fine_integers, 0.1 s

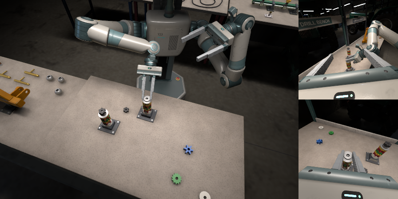R 630 -153 187, 80 -12 -59, -14 -99 0, 32. L 527 50 420, 34 -90 -26, -93 -36 1, 128. Base. Camera 1107 -151 872, -56 1 -83, 2 100 0
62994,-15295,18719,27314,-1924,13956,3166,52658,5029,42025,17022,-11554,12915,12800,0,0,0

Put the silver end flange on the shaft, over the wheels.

63006,-15280,17468,27310,-1921,13961,2574,52646,5035,42032,17013,-11560,12928,12800,3,-4,-1
